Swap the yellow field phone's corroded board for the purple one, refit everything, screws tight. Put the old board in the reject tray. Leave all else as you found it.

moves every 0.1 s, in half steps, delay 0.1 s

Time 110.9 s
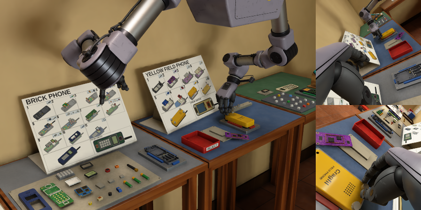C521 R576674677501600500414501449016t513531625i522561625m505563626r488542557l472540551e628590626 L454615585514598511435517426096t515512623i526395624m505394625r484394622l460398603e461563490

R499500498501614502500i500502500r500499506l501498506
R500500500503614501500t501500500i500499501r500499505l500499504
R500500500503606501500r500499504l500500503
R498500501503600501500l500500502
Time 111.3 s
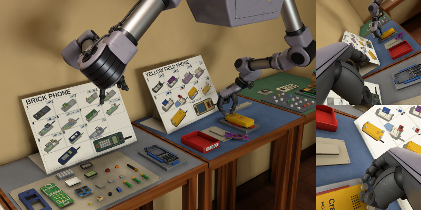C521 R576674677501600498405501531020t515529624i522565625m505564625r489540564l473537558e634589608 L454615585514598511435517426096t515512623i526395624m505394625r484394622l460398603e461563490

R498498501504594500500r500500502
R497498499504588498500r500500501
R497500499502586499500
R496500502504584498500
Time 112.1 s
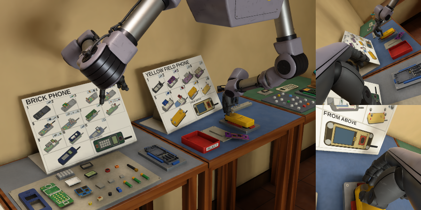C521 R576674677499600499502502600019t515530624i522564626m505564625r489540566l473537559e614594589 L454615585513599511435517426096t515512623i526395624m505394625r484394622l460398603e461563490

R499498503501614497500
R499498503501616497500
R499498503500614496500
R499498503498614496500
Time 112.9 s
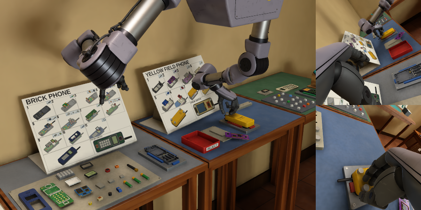C521 R576674678498600501599502484019t515530624i522564626m505564625r489540566l473537559e586597614 L454615585513599511435517426096t515512623i526395624m505394625r484394622l460398603e461563489

R501496502497554499500
hold
hold
hold
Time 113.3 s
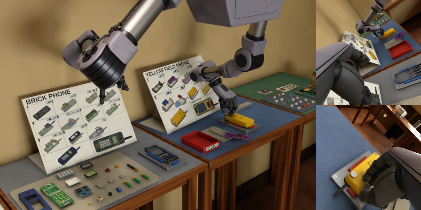C521 R576674678499600500582501443019t515530624i522564626m505564625r489540566l473537559e585596624 L454615585514599511435517426096t515512623i526395624m505394625r484394622l460398603e461563489

hold
R501502497t500501500i500498500m500499500
Rt500504500i499494500m500496500
R501504497t500505500m500495500
Ri499493499m500495500
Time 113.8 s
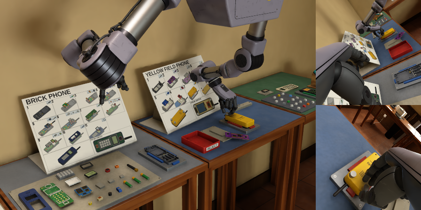C521 R576674678499600500582500443015t515532624i522560626m505562625r489540566l473537559e585596624 L454615585514599511435517426096t515512623i526395624m505394625r484394622l460398603e461563490

R502502499500496500500t500504500i499493499m500495500
R502500499500492500500t500499500m500495500
R499500498500488500500i500500499m500495500
R499502498500486500500t500505498i500498499m500499499
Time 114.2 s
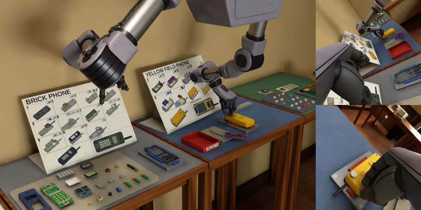C521 R576674677500600500584500446008t515533625i521555626m505557625r489540566l473537559e585596623 L454615585514599511435517426096t515512623i526395624m505394625r484394622l460398603e461563490

R498500501500478500500t501512497i500496499m500499498r500500498l500500499
R498500501500462500500t501516495i499493498m500497497r500500497l500500497
R500500500500432500500t501511497i499494498m500496498
R502500499502404499500t500511497i499493497m500495498r500500497
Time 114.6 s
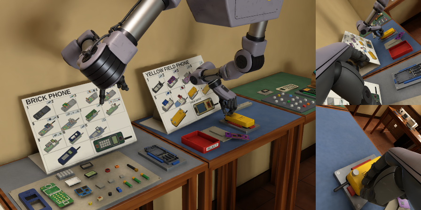C521 R576674678499600500593500462006t515535624i521556626m505557625r489540564l473537558e585596620 L454615585514599511435517426096t515512623i526395624m505394625r484394622l460398603e461563490

R499500498502392499500t501512496i499492497m500494497r500500497l500500498
R500500500502390499500t501514495l500500498
R502500499500390500500r500500497l500500498
R502498499501388502500t501514496l500501498
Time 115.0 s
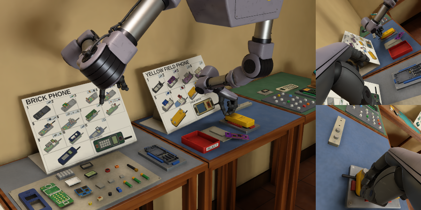C521 R576674678500600499593500536005t515535624i521555625m505556624r489540561l473537555e591597603 L454615585514599511435517426096t515512623i526395624m505394625r484394622l460398603e461563490

R502498499503388501500r500501497l500501498
R502500499503390501500
R501500502501386502500r500501498l500501498
R503498501501388502500
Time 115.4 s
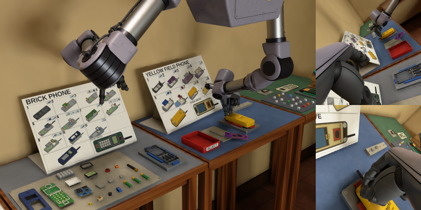C521 R576675677500600499526501597005t515535624i521555625m505556624r488541557l473538553e610594589 L454615585514599511435517426096t515512623i526395624m505394625r484394622l460398603e461563490

R503498501503402501500
R503498501501408502500t500514495m500495498r500501499l500501499
R503498503501414502500
R503498503501414502500
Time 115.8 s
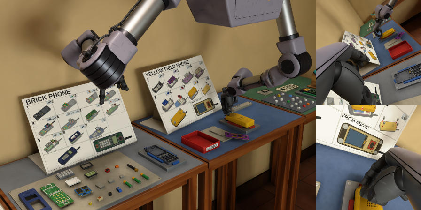C521 R576674677501600499454501589005t516535624i521555625m505556624r488542556l472540551e624592593 L454615585514599511435517426096t515512623i526395624m505394625r484394622l460398603e461563490

R502498504500414500500
R502498504498406501500
R500498504499400503500
R500498504499392503500
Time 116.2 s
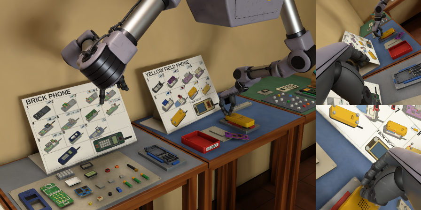C521 R576674677501600500409501542005t516536624i521555625m505556625r488542556l472540551e634589608 L454615585514599511435517426096t515512623i526395624m505394625r484394622l460398603e461563490

R499498503498388501500
R499498503498390501500
R499498503498390501500
R499498503496390502500
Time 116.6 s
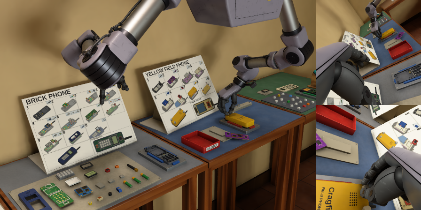C521 R576674677501600501408501461005t515536624i521555625m505556625r488542556l472540551e627590626 L454615585514599511435517426096t515512623i526395624m505394625r484394622l460398603e461563489

R499498503498390501500
R499498503497388499500
R496498502497388499500
R496498502499388498500
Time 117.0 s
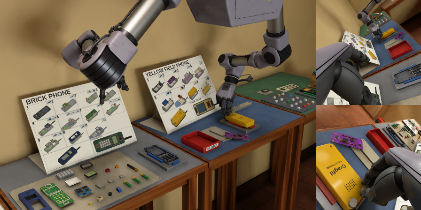C521 R577674677499600501456501410005t515536624i521555625m505556625r488542556l472540551e612593634 L454615585513599511435517426096t515512623i526395624m505394625r484394622l460398603e461563490

R497500499499390498500
R497496499498420496500
R497492499498464496500
R500494500
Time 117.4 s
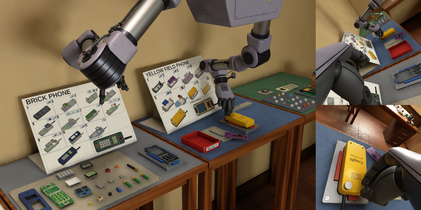C521 R576674677499600500528500404005t515536624i521555625m505557625r488542556l472540551e593594633 L454615585513599511435517426096t515512623i526395624m505394625r484394622l460398603e461563490

hold
hold
hold
hold
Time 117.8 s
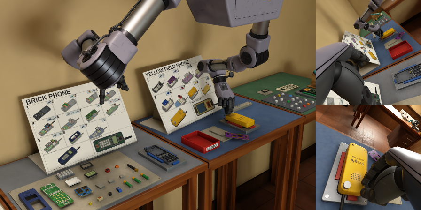C521 R576673677500600500532500405005t515536624i521555625m505557625r488542556l472540551e592594633 L454615585514599511435517426096t515512623i526395624m505394625r484394622l460398603e461563490

R501486502500506500500
R503476507500516500500
R515484524500550500500
R524496542501584502500t500510497r500501500
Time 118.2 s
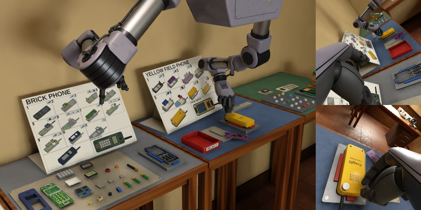C521 R577671678500600500522500403005t514536624i521555625m505557625r488542556l472540551e597594635 L454615585514599511435517426096t515512623i526395624m505394625r484394622l460398603e461563489

R534498553501606502500t500509497i499493497m500495498
R533500551498612501500t501510497m500494498
R533500551498616501500t501512496i499492497m500494497
R532500556501616502500t502514495
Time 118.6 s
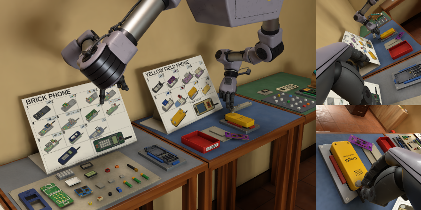C521 R582671687501600500456500410006t514535624i521554625m505557625r488543556l472540551e612589643 L454615585514598511435517426096t515512623i526395624m505394625r484394622l460398603e461563489

R534502555501616502500t502514496
R534502555501618502500m500494497
R534502553503618501500t502513496
R533502551503614501500
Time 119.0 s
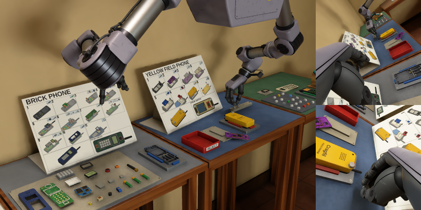C521 R589671699501600499403501476005t514535624i521555625m505557625r488543556l472540551e632583642 L454615585514598511435517426096t515512623i526395624m505394625r484394622l460398603e461563489

R529502548503606501500
R527500547503598501500
R524500542503590501500
R524502540503588501500
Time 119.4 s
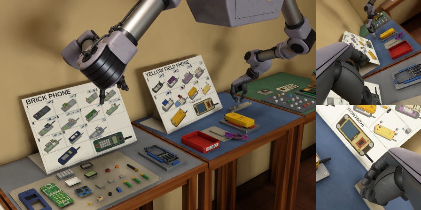C521 R596671710501600498414501552005t514535624i521555625m505557625r488543556l472540551e640582634 L454615585514598511435517426096t515512623i526395624m505394625r484394622l460398603e461563490

R521502539504584500500
R522502541504584498500
R523502538501584497500
R524504540502584499500
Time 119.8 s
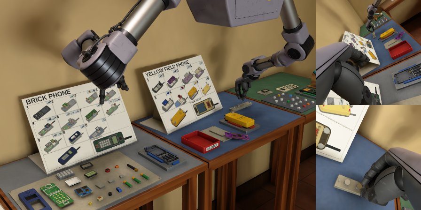C521 R601671718499600499462501593005t514535624i521555625m505557625r488543556l472540551e634587628 L454615585514599511435517426096t515512623i526395624m505394625r484394622l460398603e461563490

R519518535504576498500
R514530529503560497500
R507528517501536497500
R502516506
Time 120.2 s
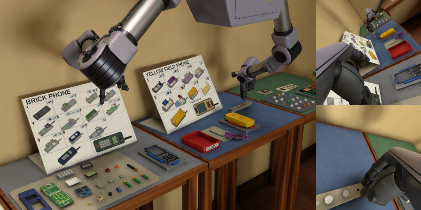C521 R606675726499600500519501598005t514535624i521555625m505557625r488543556l472540551e620591632 L454615585513599511435517426096t515512623i526395624m505394625r484394622l460398603e461563489

hold
hold
R500500500
hold
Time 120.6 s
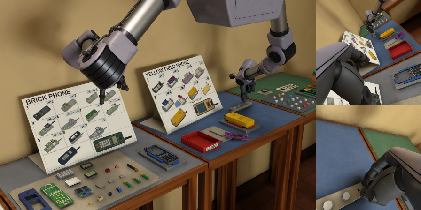C521 R606677727500600500521500598005t514535624i521555625m505557625r488543556l472540551e619591633 L454615585514599511435517426096t515512623i526395624m505394625r484394622l460398603e461563490

hold
R498504501
R498510501
R498512501
R498510501
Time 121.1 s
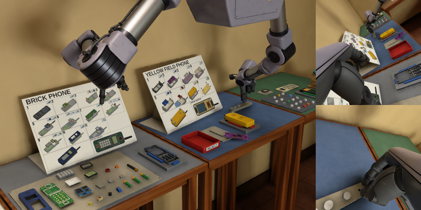C521 R606678727500600500521500598005t514535624i521555625m505557625r488543556l472540551e618591633 L454615585514599511435517426096t515512623i526395624m505394625r484394622l460398603e461563490

R497510499500502500500
R497510499
R497512499
R498510501
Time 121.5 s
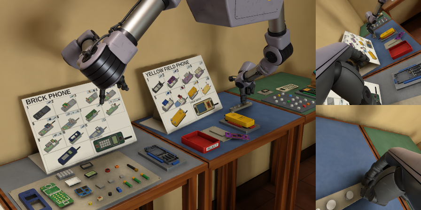C521 R605681727500600500522500598005t514535624i521555625m505556625r488543556l472540551e616592634 L454615585514599511435517426096t515512623i526395624m505394625r484394622l460398603e461563490

R502500499
R503498497
hold
hold
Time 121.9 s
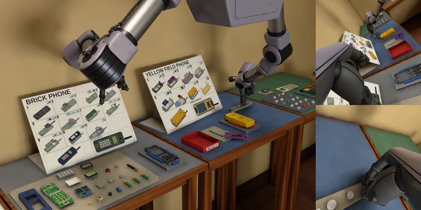C521 R605681727500600500522500598005t514535624i521554625m505556625r488543556l472540551e616592634 L454615585514598511435517426096t515512623i526395624m505394625r484394622l460398603e461563490

R500500500
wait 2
R498500501
R496502502
hold
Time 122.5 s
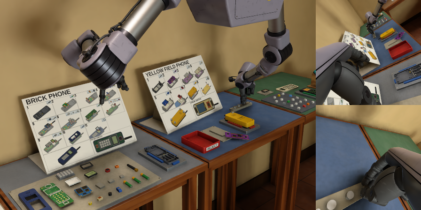C521 R605681727500600500522500598005t514535624i521554625m505556625r488543556l472540551e616592634 L454615585514599511435517426096t515512623i526395624m505394625r484394622l460398603e461563490

R501502502
R504502500
R504500498
R501500497t503514495m500494498
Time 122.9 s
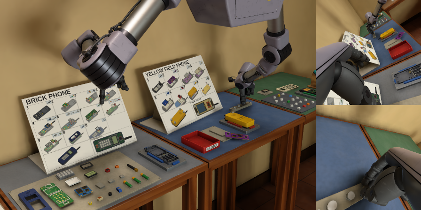C521 R605681727500600500522500598005t514535624i521554625m505556625r488543556l472540551e616592634 L454615585514599511435517426096t515512623i526395624m505394625r484394622l460398603e461563490

R501502497
R498502496
R497502497
R497504499
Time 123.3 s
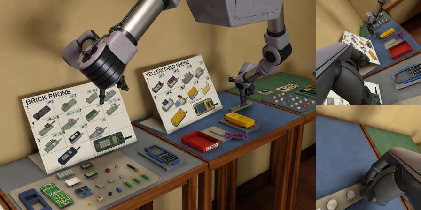C521 R605681726500600500522500598005t515536624i521555625m505556625r488543556l472540551e616592634 L454615585514598511435517426096t515512623i526395624m505394625r484394622l460398603e461563490

R496504502
R499502503
Rt501513496i499491497
hold
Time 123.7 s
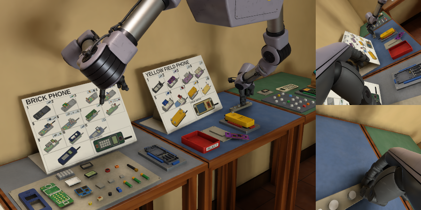C521 R605682727500600500522500598005t515536624i521555625m505556625r488543556l472540551e615592635 L454615585514599511435517426096t515512623i526395624m505394625r484394622l460398603e461563490

R502502499
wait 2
R500500500t501510497i500494498m500496498
Rt500503499i500498499m500498499
Rt500499500i500501500m500501500
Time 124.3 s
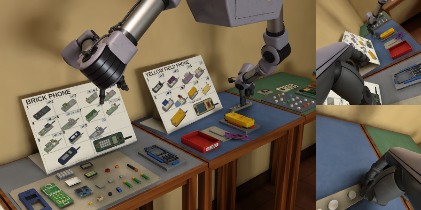C521 R605682727500600500522500598005t515535624i521554625m505556625r488543556l472540551e615592635 L454615585514599511435517426096t515512623i526395624m505394625r484394622l460398603e461563490

hold
Rt500499500i500501500m500501500
Ri500501500m500501500
Rt500497500i500503500m500503500
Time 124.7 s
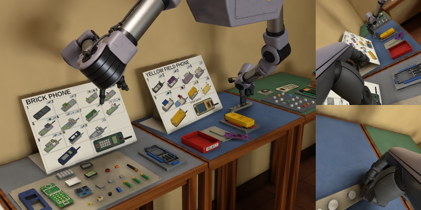C521 R605682727500600500522500598009t515533624i521556626m505558625r488543556l472540551e615592635 L454615585514598511435517426096t515512623i526395624m505394625r484394622l460398603e461563490

Rt500494500i501509500m500507500r500499503l500499502
Rt500493500r500498506l500499504
Rt500494500i501505500m500503500r500497507l500499505
R500496500t500498500r500498506l500499505
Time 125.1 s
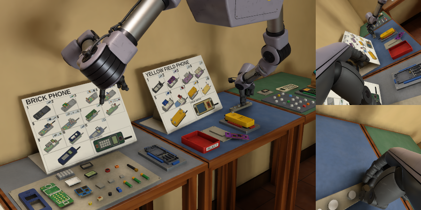C521 R605682727500600500522500598020t515529624i522563626m505564625r488542559l473539553e615592635 L454615585514599511435517426096t515512623i526395624m505394625r484394622l460398603e461563490

R499470498t500501500r500499504l500499504
R496446491500508500500t500502500r500500503l500499503
R484444463500540500500t500503500
R468456435500574500500l500500501
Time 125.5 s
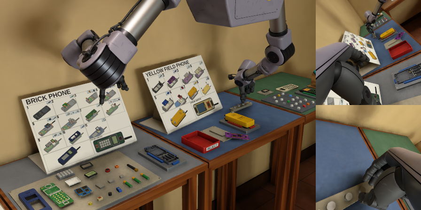C521 R604674725500600500527500596022t515528624i522564626m505564625r489540565l473538559e620592629 L454615585514598511435517426096t515512623i526395624m505394625r484394622l460398603e461563490

R455476415501594502500
R455492410500604500500
R454500409499606498500
R453502409497606499500
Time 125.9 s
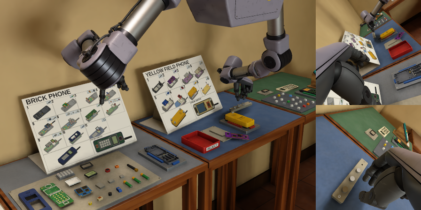C521 R597670710499600501577500564020t515529624i522564626m505564625r489540566l473538559e610596622 L454615585514599511435517426096t515512623i526395624m505394625r484394622l460398603e461563490

R453502409498606501500
R454502413498604501500
R462506427497594499500
R474512450497578499500
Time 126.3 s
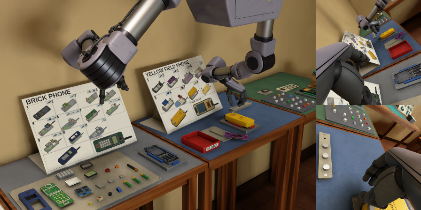C521 R586670688499600501598501482020t515529624i522564626m505564625r489540566l473538559e592597622 L454615585513599511435517426096t515512623i526395624m505394625r484394622l460398603e461563490

R486518473497564499500
R496520491497550499500
R498512501498530501500
hold
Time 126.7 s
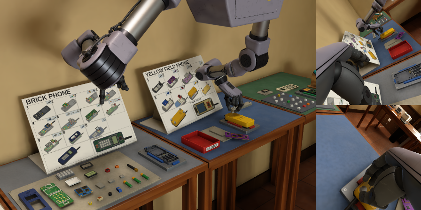C521 R584673683500600501583500445020t515529624i522564626m505564625r489540566l473538559e590596627 L454615585513599511435517426096t515512623i526395624m505394625r484394622l460398603e461563489

hold
R500500500500500500500
R500500500
R500502500t500503500i500496500m500496500
R499504498t500505500i499494500m500495500
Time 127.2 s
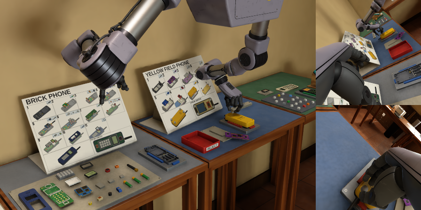C521 R584674684500600500580500441020t515529624i522564626m505564625r489540566l473538559e590595629 L454615585514599511435517426096t515512623i526395624m505394625r484394622l460398603e461563490

R500504500m500495500
R500504500t500505500i499494500m500495500
R500502500500498500500t500499500i499494500m500495500
R500502500500494500500i499494500m500495500
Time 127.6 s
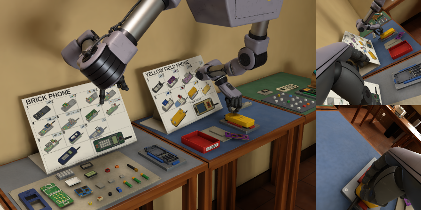C521 R584674684500600500581501441010t515534624i521558626m505558625r489540566l473538559e590595629 L454615585514599511435517426096t515512623i526395624m505394625r484394622l460398603e461563490

R500502500500490500500t501504499i500497499m500499499
R500500500500488500500t501512497i500497498m500498498r500500498l500500499
R498500501500482500500t502518495i500495497m500496497r500500497l500500497
R500500500499472498500t501514496
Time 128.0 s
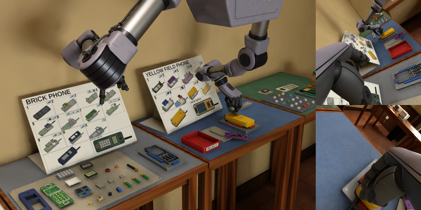C521 R584675684500600500585501448007t515535624i521556626m505557625r489540565l473538559e590596627 L454615585514599511435517426096t515512623i526395624m505394625r484394622l460398603e461563490

R500500500500450500500t501509497i500494498m500496498r500500497
R500500500500418500500t500509497r500500497l500500498
R502500499502398499500t500511496i499493497m500495497l500500498
R499500498502388499500t500513495m500494497r500500497l500500498
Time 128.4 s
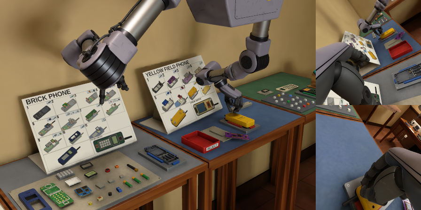C521 R584675684499600500598500482006t516536624i521556625m505557625r489540562l473538556e590597620 L454615585514599511435517426096t515512623i526395624m505394625r484394622l460398603e461563490

R500500500502388499500l500501498
R500500500502390499500r500501497l500501498
R503498501502390499500l500501498
R503498501501390502500r500501498l500501498
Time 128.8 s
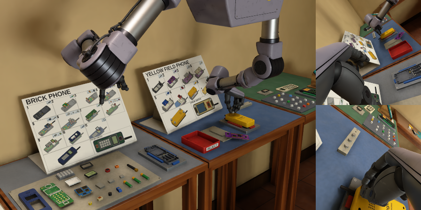C521 R583675684500600500579500561005t515536624i521556625m505556625r488541558l473539553e601597602 L454615585514599511435517426096t515512623i526395624m505394625r484394622l460398603e461563490

R501498502501390502500
R501500502503390501500
R501498502503396501500r500501499l500501499
R503498501501408502500
